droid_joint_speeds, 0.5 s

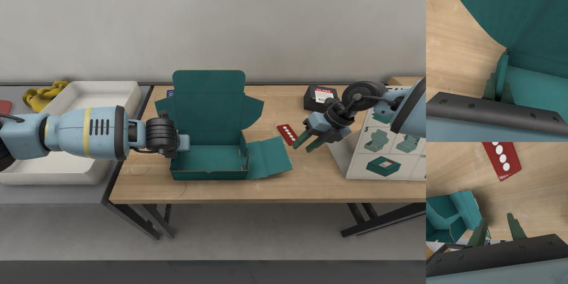R joints 123 56 -111 93 -71 65 -148, 528 -299 886, 0 31 -95, -3 -95 -31, 44. L joints 110 32 -106 105 -130 68 -95, 560 129 834, 48 0 -88, 1 -100 0, 9. Torso joints 415. Base. Head 0 50. Camera 186 0 1318, 64 0 -77, 0 -100 0

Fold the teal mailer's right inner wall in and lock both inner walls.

[-0.13, -0.07, -0.06, -0.06, -0.03, -0.17, -0.05, 0.60, 0.01, 0.00, 0.00, 0.00, 0.00, 0.00, 0.00, 0.94, -0.002, 0.000, 0.000, 0.000, 0.00, 0.00]
